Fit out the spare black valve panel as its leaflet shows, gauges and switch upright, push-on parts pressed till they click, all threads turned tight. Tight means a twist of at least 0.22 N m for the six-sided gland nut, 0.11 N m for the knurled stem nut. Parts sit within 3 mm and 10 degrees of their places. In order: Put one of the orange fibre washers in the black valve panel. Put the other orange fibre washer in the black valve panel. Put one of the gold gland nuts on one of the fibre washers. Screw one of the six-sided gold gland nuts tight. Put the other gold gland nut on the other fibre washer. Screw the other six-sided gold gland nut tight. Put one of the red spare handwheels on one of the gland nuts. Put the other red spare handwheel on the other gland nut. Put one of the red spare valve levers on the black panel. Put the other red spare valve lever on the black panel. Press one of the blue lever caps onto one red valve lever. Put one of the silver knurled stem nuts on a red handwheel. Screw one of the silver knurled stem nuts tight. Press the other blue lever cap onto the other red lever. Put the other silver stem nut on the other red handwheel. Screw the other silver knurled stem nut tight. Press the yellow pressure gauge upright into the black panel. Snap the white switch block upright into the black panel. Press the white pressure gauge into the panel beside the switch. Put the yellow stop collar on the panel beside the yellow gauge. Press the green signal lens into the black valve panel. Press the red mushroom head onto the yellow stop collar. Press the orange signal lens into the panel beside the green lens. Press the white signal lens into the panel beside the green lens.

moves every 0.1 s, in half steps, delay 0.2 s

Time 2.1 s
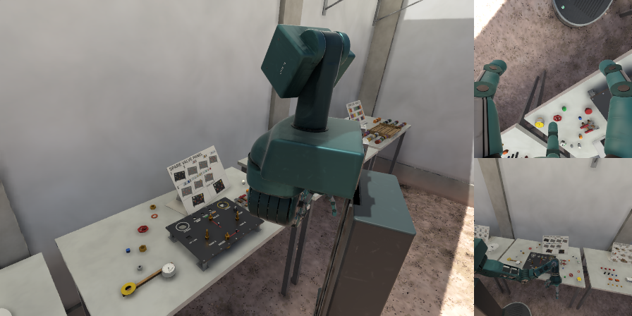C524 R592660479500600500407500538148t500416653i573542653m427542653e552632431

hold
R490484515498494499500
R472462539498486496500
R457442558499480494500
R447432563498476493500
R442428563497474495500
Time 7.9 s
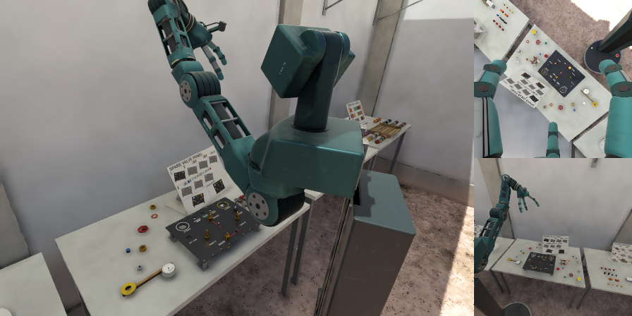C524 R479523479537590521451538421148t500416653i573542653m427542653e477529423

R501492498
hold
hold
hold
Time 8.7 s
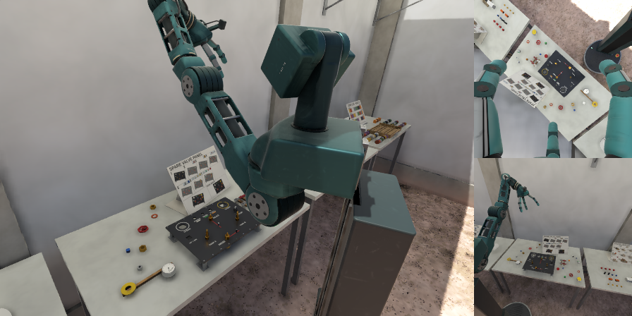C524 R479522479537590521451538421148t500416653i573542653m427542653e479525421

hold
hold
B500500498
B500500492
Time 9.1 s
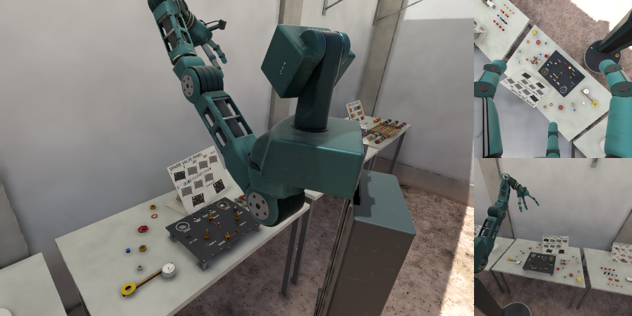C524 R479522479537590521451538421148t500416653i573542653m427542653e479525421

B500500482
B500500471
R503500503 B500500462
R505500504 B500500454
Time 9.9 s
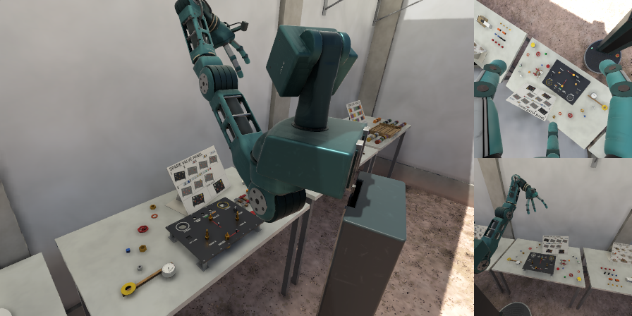C524 R501522489541590514438538431148t500416653i573542653m427542653e489525430

R503500500 B500500423
B500500420
B500500418
B500500417
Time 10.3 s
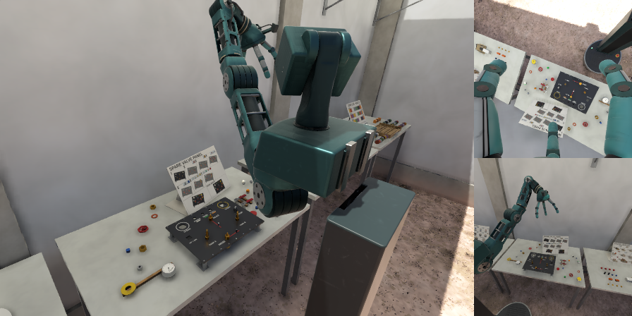C524 R529522496543590505425538446148t500416653i573542653m427542653e504525440

B500500417
B500500418
B500500420
B500500424
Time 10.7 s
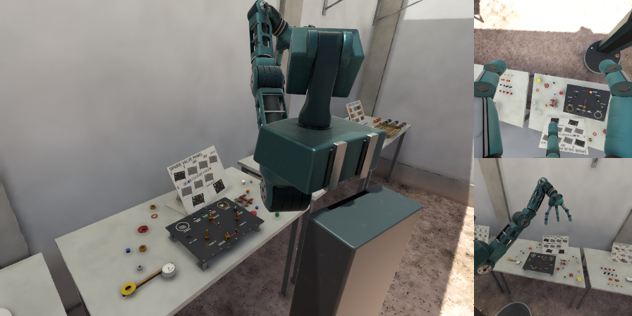C524 R562522495542590494414538466148t500416653i573542653m427542653e524525448

B500500428
R500498500501500498500 B500500434
R497498500 B500500441
B500500449
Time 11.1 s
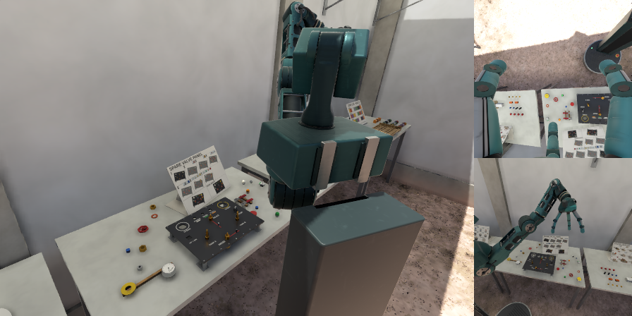C524 R594522487540590484408538488148t500416653i573542653m427542653e548526450

B500500457
R497500500 B500500465
B500500475
B500500484
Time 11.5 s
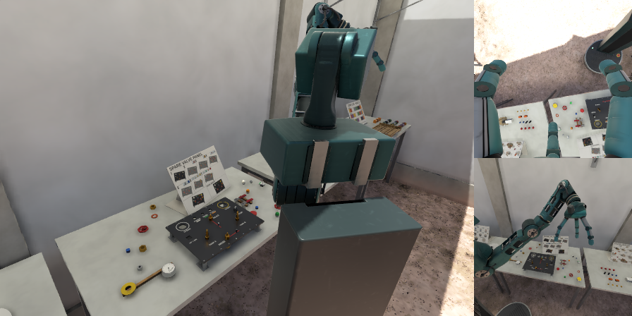C524 R610522479538590479408539500148t500416653i573542653m427542653e559526449

R496500502
B505500498
B515500498
B527500496
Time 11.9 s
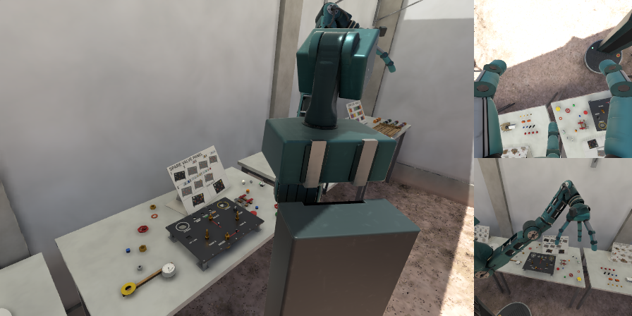C524 R613522477537590478408539503148t500416653i573542653m427542653e562526449

B537500494
B546500492
B553499490
B559499488
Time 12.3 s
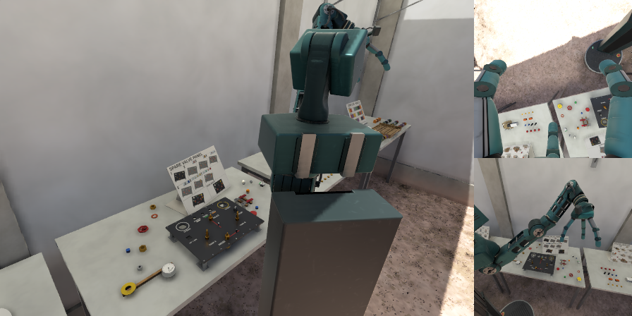C524 R612522488537590478408539504148t500416653i573542653m427542653e561526458

B564499489
B568499489
B569499488
B569499489
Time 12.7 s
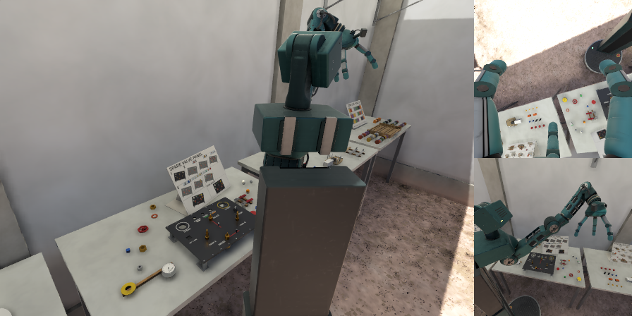C524 R614522511536590477408539507148t500416653i573542653m427542653e561526482

B566499489
B562500489
B555500491
B548500491
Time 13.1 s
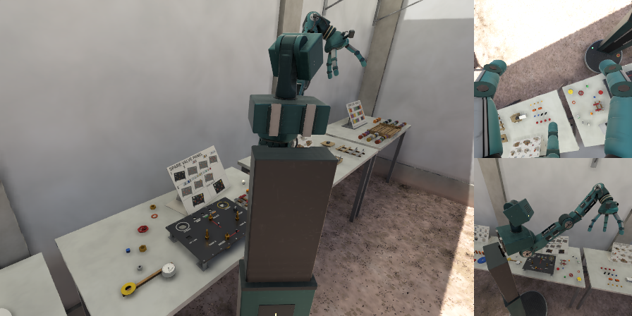C524 R615522539535590475408539511148t500416653i573542653m427542653e562526510

B539500492
B530500494
B520500496
hold
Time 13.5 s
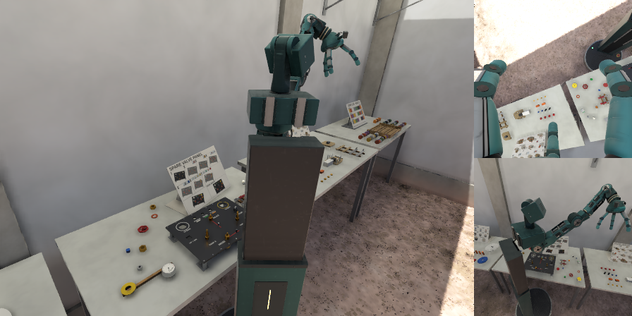C524 R617522558535590474409539513148t500416653i573542653m427542653e564526533

hold
hold
hold
hold
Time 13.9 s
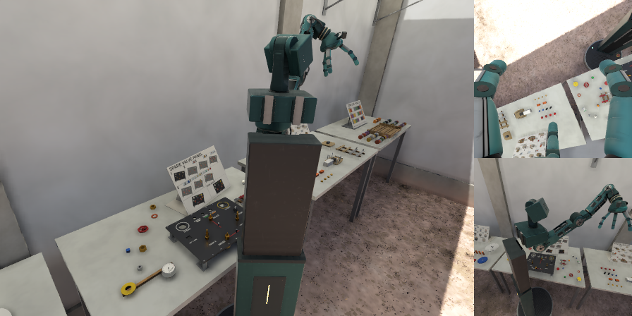C524 R618522558534590474409539513148t500416653i573542653m427542653e564526535

hold
R510526532500492497500t500502500i498499500m502499500
R519550552501486496500t500508500i493496500m507496500
R524570567501484498500t500512500i490494500m510494500
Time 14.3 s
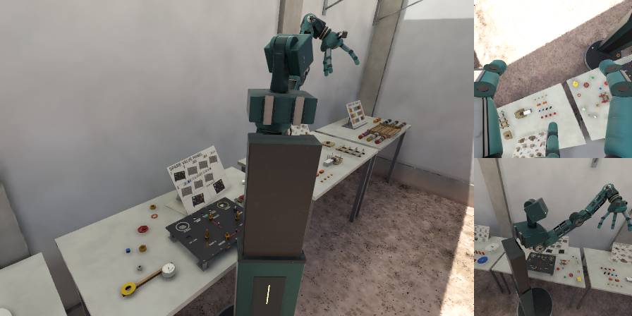C524 R618524560536590475409539511148t500416653i572542653m428542653e564529537

R525574570500484500500t500511500i490495500m509495500
R523578572498482499500t500508500i491495500m509495500
R519580571500480497500t500505500i491495500m509495500
R515580570501478498500t500505500i491495500m509495500
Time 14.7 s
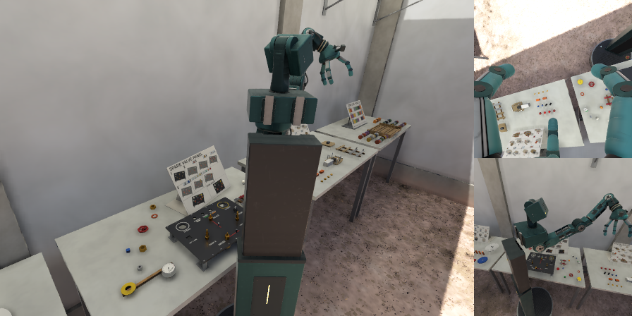C524 R624539575539590479408540500123t500430653i560535653m439535653e566542544

R513582568501476498500t500506500i491495500m509495500
R509582567501476498500t500507500i490494500m509495500
R503584568500474500500t500508500i490494500m510494500
R498582568499470502500t500508500i490494500m510494500
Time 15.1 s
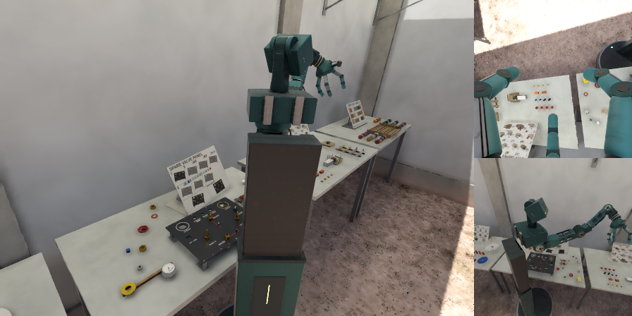C524 R626557590543589487410541485101t500437653i549528653m451529653e567557550

R490580568500468503500t500508500i490494496m510494497
R481572563499466504500t500508499i490494490m510494491
R471564557498464506500t500508499i490494486m510494487
R462558546498464509500t500511496i492495488m509495487
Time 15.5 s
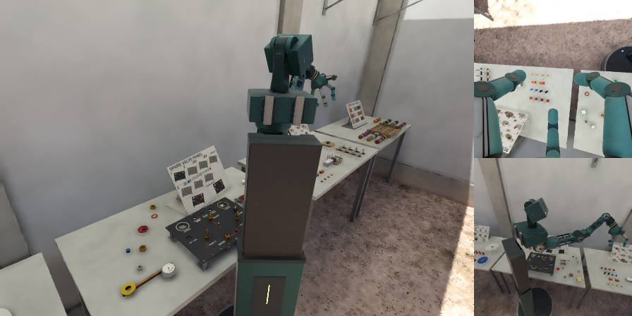C524 R624574605543590496415539464073t500448653i535520649m464521649e566570553

R452556536498466512500t500512492i496498493m504498493
R444560523498466514500t500511489i498499497m502499496
R440570512497468516500t500510489i501500500m499500500
R442580504497474516500t500509497i493496497m507496496
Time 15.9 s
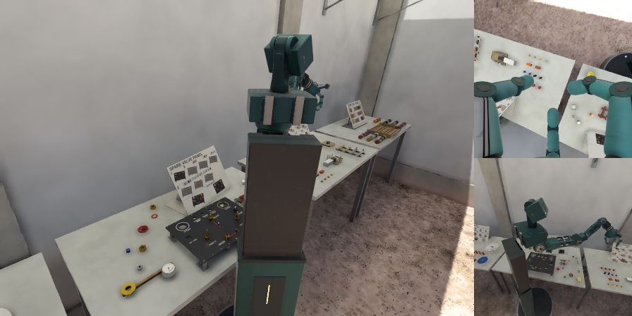C524 R614586613536593504425532442051t500462644i528516637m472516637e564582554

R444588498497482516500t500498503i499500500m501500500
R450596492496486515500t500499499
R456598490496488515500t500502497i498499499m502499499
R463602488495488512500t500508495i491495495m509495495
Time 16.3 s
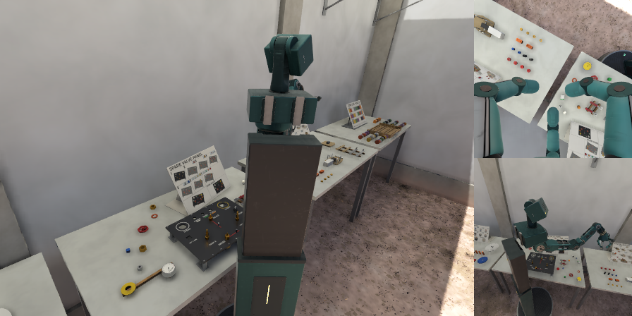C524 R602605613525596507432523431046t500466642i525515636m474515636e561600552

R466602487497488510500t500501497i502501500m499501500
R469602487495490509500i505503502
R472602487495492509500
R472604487496492507500
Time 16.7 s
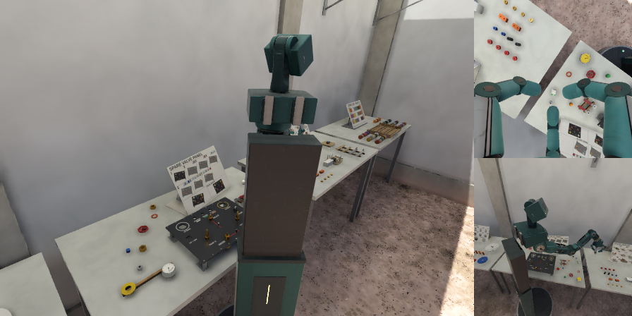C524 R595627610517598506437516424041t500470637i525514635m476514635e559616546

R475606487498494509500
R475604487498496509500
R477604486496496507500
R479606488498496506500
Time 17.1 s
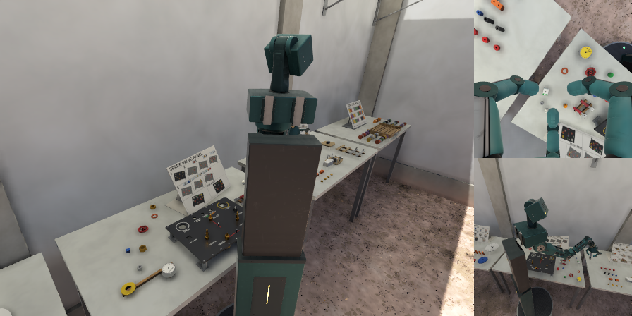C524 R589649607511599504439510421046t500469636i527516636m473515636e556630538

R480606486498496506500
R480606486499496507500
R481606489499496507500
R483606489499498504500
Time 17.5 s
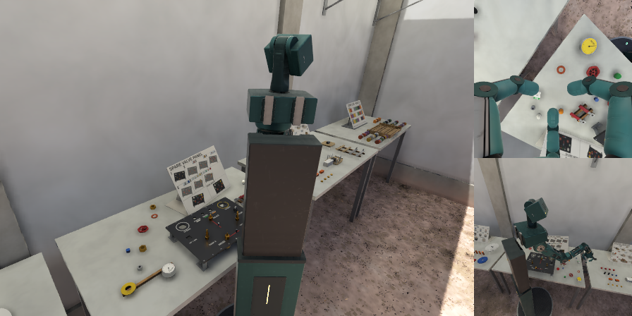C524 R585669605507600503441506419046t500469636i527516636m473515636e553637532

R483606489499498504500
R485604487499498504500
R485602487499498504500
R486588488499498504500
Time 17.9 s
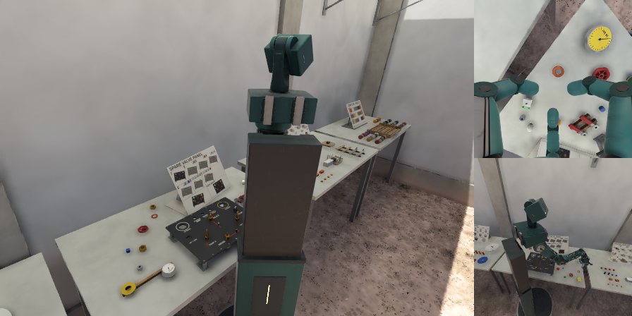C524 R580695602503600501443502418046t500469636i527516636m473515636e551645524

R489570491499498504500
R495538496
R498514499
hold
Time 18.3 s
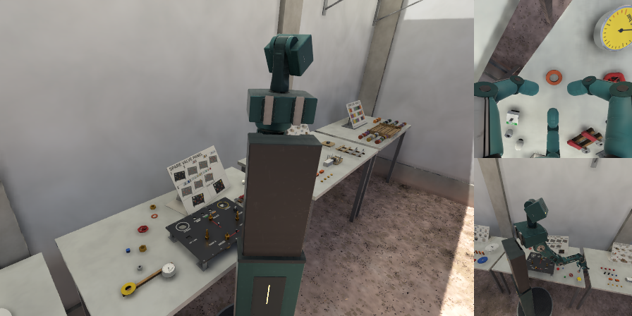C524 R578710600500600500444500417046t500469636i527516636m473515636e550646522

hold
hold
R500506500e500508500
R500518500e500518500
R500522500e500524500
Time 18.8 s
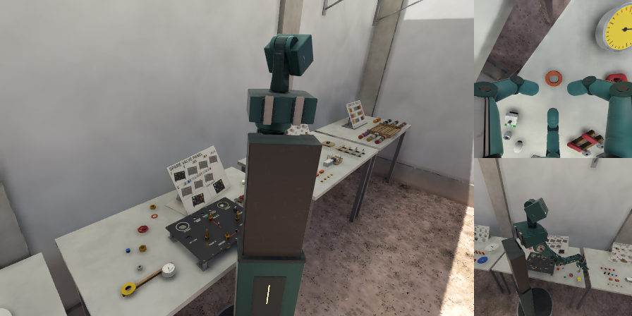C524 R578710600500600500444500417046t500469636i527516636m473515636e550646522

R500514500e500516500
hold
hold
R500510500500506500500
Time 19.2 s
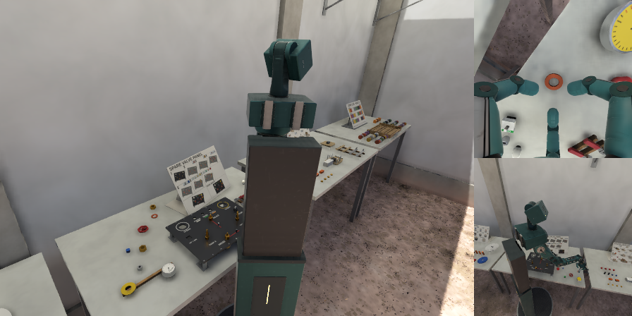C524 R578714600500600500444500417046t500469636i527516636m473515636e550650522

R498522499500512500500
R498530499500514500500
R498532499500512500500
R500530500500508500500
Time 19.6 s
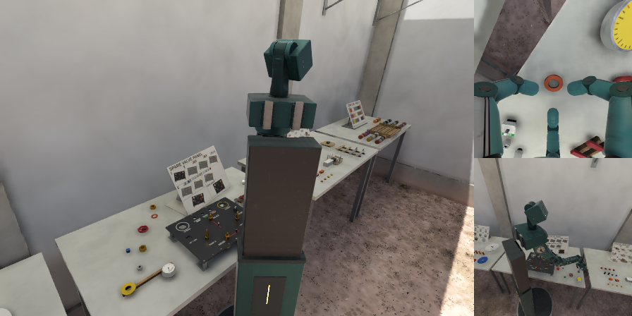C524 R578716600500600500439500421046t500469636i527516636m473515636e550649523

R498526499
R498520499
R500514500
hold
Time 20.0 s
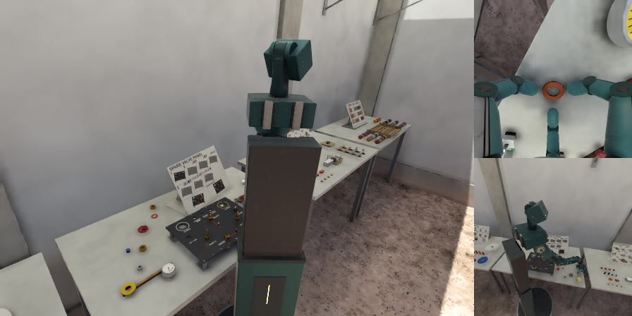C524 R578722600500600500435500424046t500469636i527516636m473515636e550648525

hold
R500500500
hold
hold
R500502500
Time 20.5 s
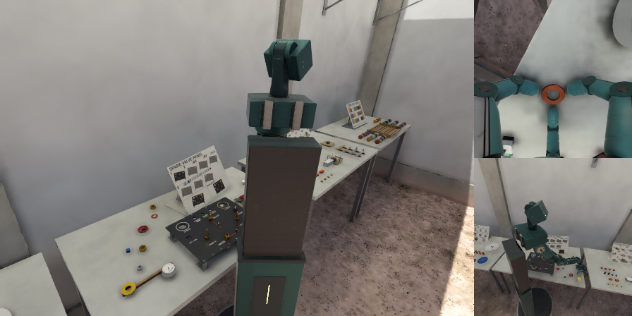C524 R578724600500600500435500424046t500469636i527516636m473515636e550648525

hold
R500502500
R500502500t500501500i498499500m502499500
Rt500504500i496498500m504498500
hold
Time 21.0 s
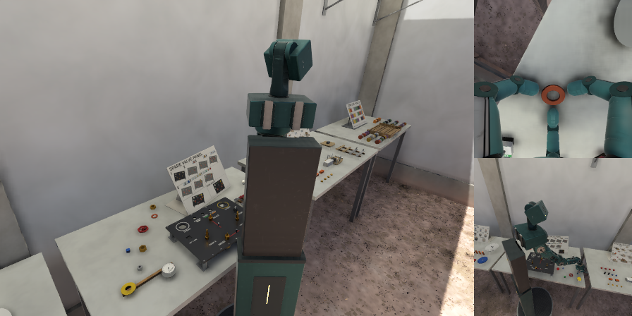C524 R578724600500600500435500424046t500469636i527516636m473515636e550647525

Rt500505500i496498500m504498500
Rt500504500i496498500m504498500
Rt500504500i496498500m504498500
Rt500503500i496498500m504498500
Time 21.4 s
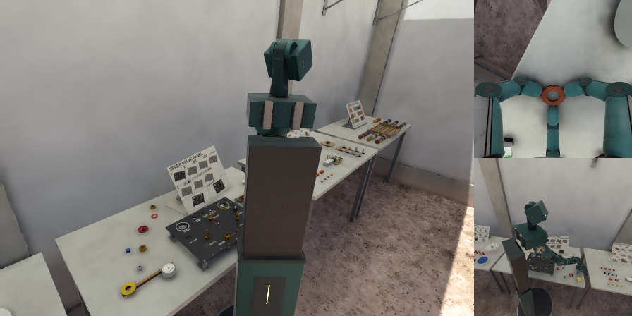C524 R578724600500600500435500424035t500474636i522513636m478513636e550647525

Rt500503500i496498500m504498500
R500502500t500499500i499500500m501500500
Rt500501499i497498498m503498498
Rt500502498i496498497m504498497
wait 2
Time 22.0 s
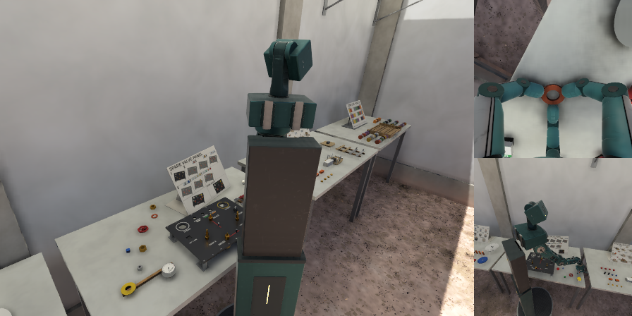C524 R578724600500600500435500424029t500476636i520512636m481511636e550647525

Rt500502499m503498499
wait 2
R500476500
R500450500
R499424502
R498410499
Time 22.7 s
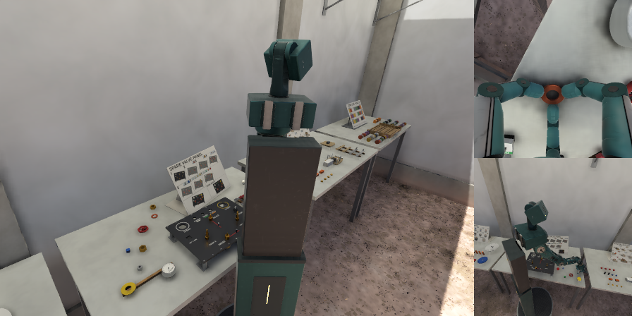C524 R578719600500600500435500424029t500476636i520511636m481511636e550649524

R500402500500500500500
R500408500
R500422500
R500442500
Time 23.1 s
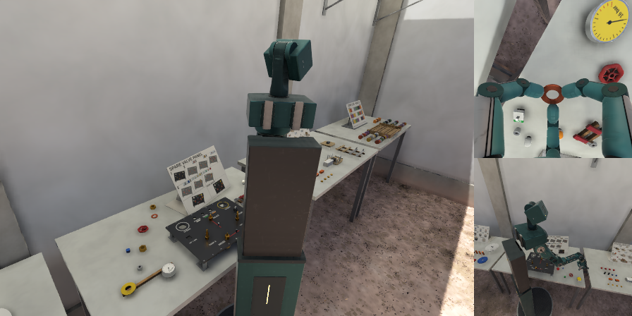C524 R578702600500600501435501424029t500476636i520511636m481511636e549650522

R502468501
hold
R500500500
hold
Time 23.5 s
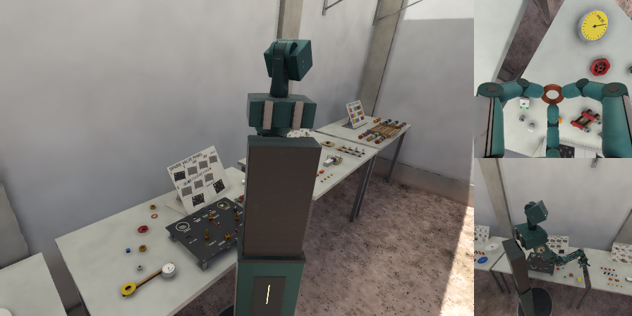C524 R578692600500600500435500424029t500476636i520511636m481511636e550649524

hold
B494500501
B484500502
B473500505
B462500508
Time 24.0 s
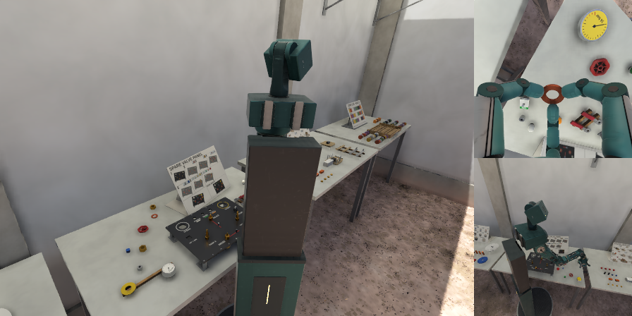C524 R578693599500600500435500424029t500476636i520511636m481511636e550649521

B452499510
B444499510
B439499510
Ri497497498m503497498 B435499510
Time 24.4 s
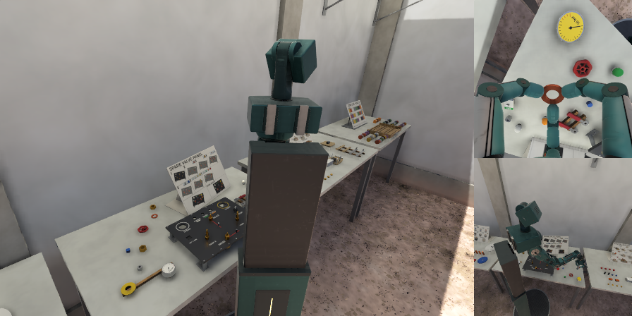C524 R575692582500600500437500422029t500476636i520511636m481511636e549649502

Ri497497498m503497498 B433499511
Ri497497498m503497498 B432499511
Ri497497499m503497498 B435499510
Ri497497499m503497498 B439499510
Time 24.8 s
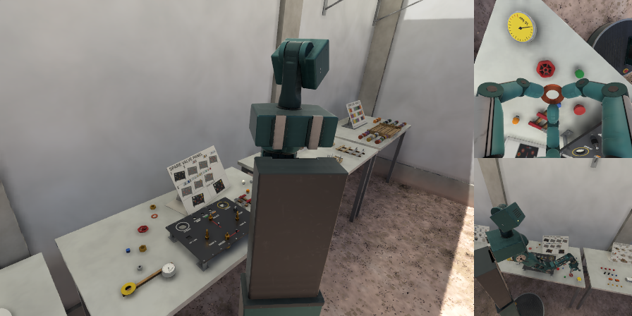C524 R572692555500600500440500420029t500476636i520511636m481511636e548649474

Ri497497498m503497498 B445500508
Ri497497498m503497498 B452500507
Ri497497498m503497498 B461500507
Ri497497498m503497498 B472500506
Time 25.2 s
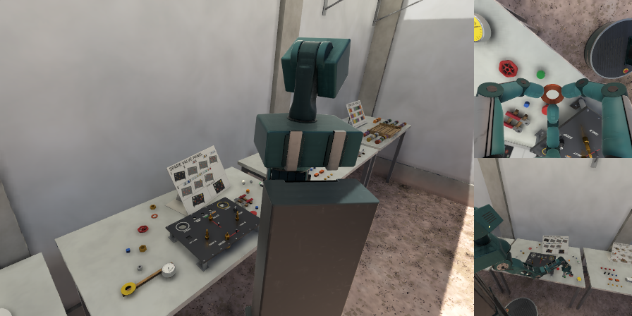C524 R570692533500600501442500419029t500476636i520511636m481511636e549649455

Ri497497498m503497498 B484500503
Ri497497498m502497498 B494500503
Ri497497498m502497498 B499500513
Ri497497498m502497498 B501500530
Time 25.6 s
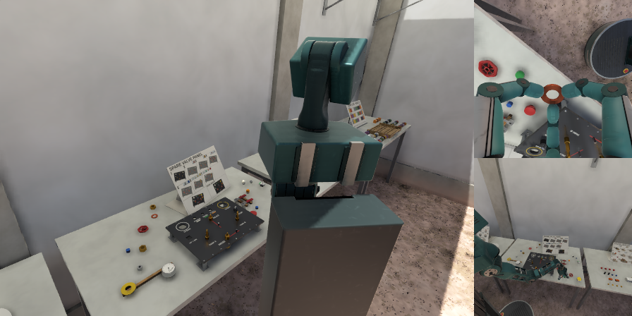C524 R569692520500600501443501418029t500476636i520511636m481511636e549649442

R496500502i497497498m502497498 B500500548
Ri497497498m502497498 B500500559
Ri497496498m502497498 B500500564
Ri497496498m502497498 B500500563
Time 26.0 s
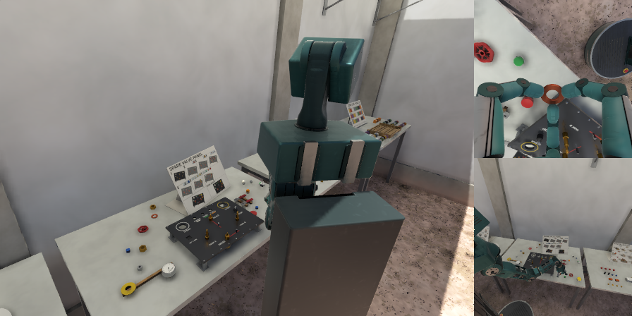C524 R554692523500600500452500413029t500476636i520511636m481511636e540649443

Ri497496498m502497498 B500500554
Ri497496498m502497498 B500500539
Ri497496498m502497499 B500500521
Ri497496498m502497499
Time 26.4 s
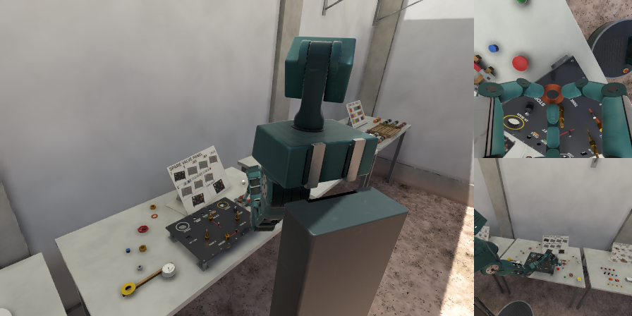C524 R527692523500600500467500405029t500476636i520511636m481511636e528649442

R504500498i497496498m502497499
Ri498496498m502497498
R502500501i498496498m502497498
Ri498496498m502497498
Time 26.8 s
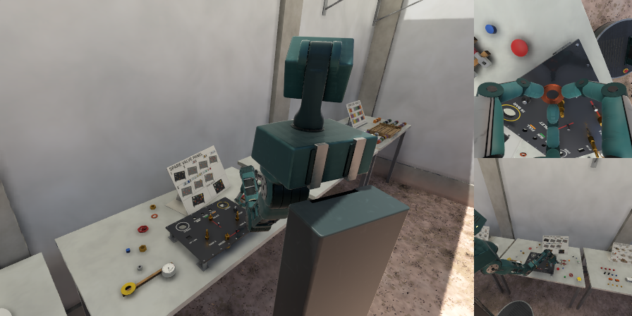C524 R524692522500600500470500405029t500476636i520511636m481511636e527649441

Ri498496498m502497498
Ri498496498m502497498
Ri498496498m502497498
Ri498496497m502497498
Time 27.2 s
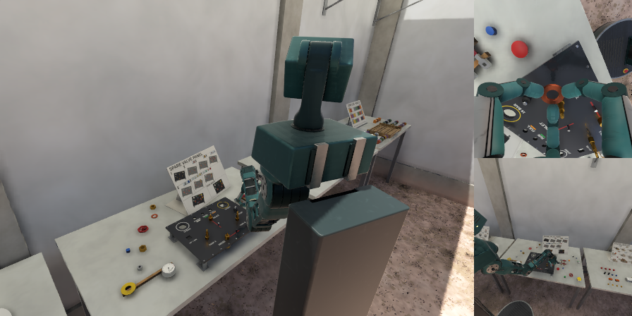C524 R524692522500600500469500405029t500476636i520511636m481511636e528649441

Ri498496498m502497499
R494500495500502500500i498496498m502497499
R471498476500506500500i498496498m502497498
R446496455500510500500i498496498m502497498
R431494442500514500500i498496498m502497498
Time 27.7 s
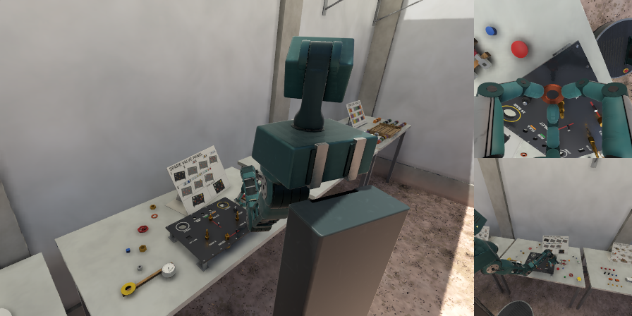C524 R523692521500600500468500405029t500476636i520511636m481511636e526650440

R425494434500516500500i498496498m502497498
R423494433498514499500i498496498m502497498
R423494436498514499500i498496498m502497498
R423494436499512502500i498496498m502497498
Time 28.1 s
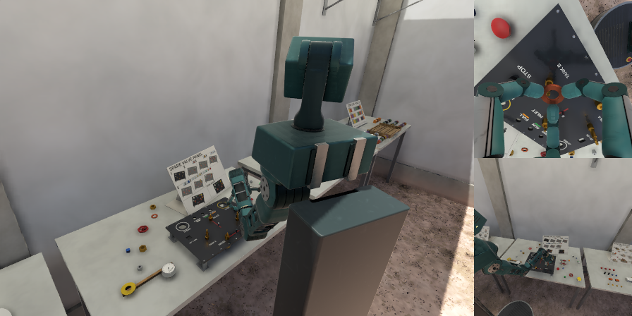C524 R511691511500600501460501408029t500476636i520511636m481511636e522653433

R422496435499512502500i498496498m502497498
R422494435497512500500i498496498m502497498
R423496436497510500500i498496498m502497498
R425502437498510499500i498496498m502497498
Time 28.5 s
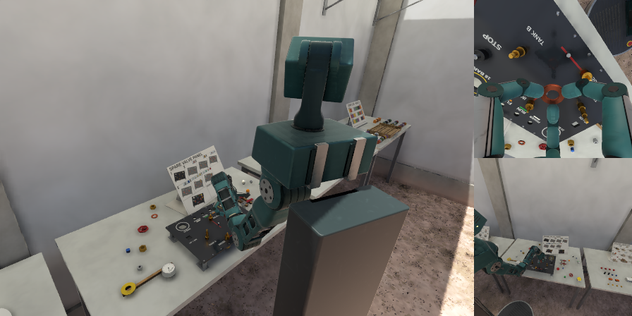C524 R492690495500600501450501413029t500476636i520511636m481511636e513656425

R432508441498508499500i498496498m502497498
R448518454499506502500i498496498m502497498
R465522470499504502500i498496498m502497498
R483516486i498496498m502497498
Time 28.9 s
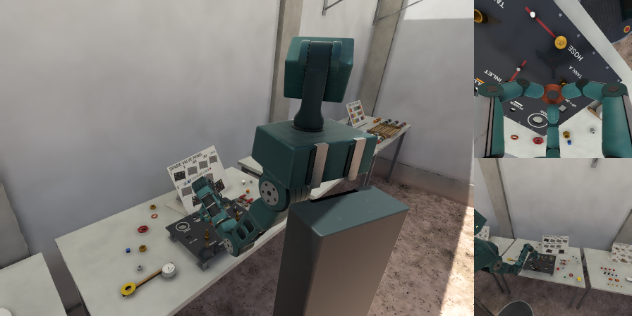C524 R479690483501600501445501416029t500476636i520511636m481511636e508656421

Ri498496498m502497498
Ri498496498m502497498
Ri498496499m501497499
R500500500i498496499m501497499
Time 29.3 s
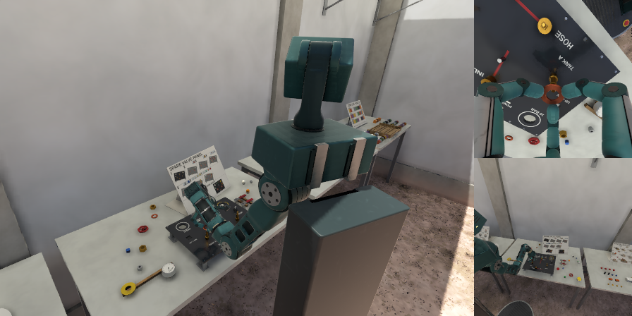C524 R474693479500600500444500417029t500476636i520511636m481511635e507657419

R498504499i498496498m501497498
R498510499i498496498m501497499
R500516497i498496498m501497499
R501522498i498496498m501497499
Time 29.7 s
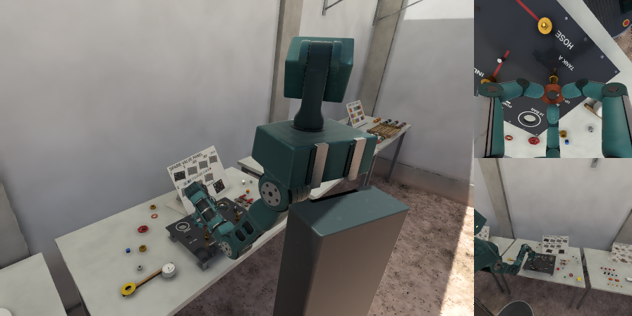C524 R474694479500600500444500417029t500476636i520511636m481511635e507657418

R500526500i498497498m501497499
R500530500t500501499i499498499m500498500
R500530500i499498499m500498500
R500530500i499498499m500498500
